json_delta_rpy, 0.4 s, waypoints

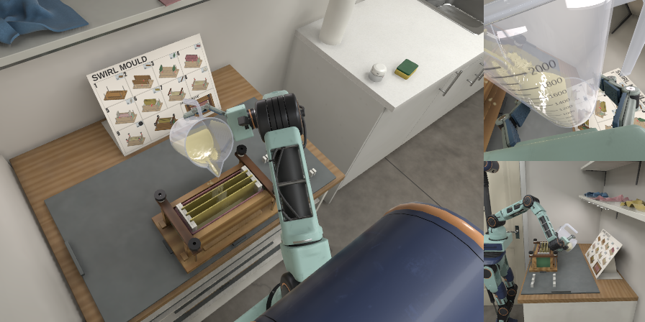R 606 -78 185, 40 87 -28, 64 -4 77, 128. Base. Camera -1 267 1052, 42 -39 -82, -60 -80 8

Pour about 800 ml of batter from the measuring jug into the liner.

{"arm": {"position": {"x": -4.9, "y": 9.8, "z": 10.5}, "rotation": {"roll": -0.8, "pitch": -7.3, "yaw": 3.2}, "grip": 0.87}, "base": {"forward": 0.0, "left": -0.1, "turn_left": 0.0}}
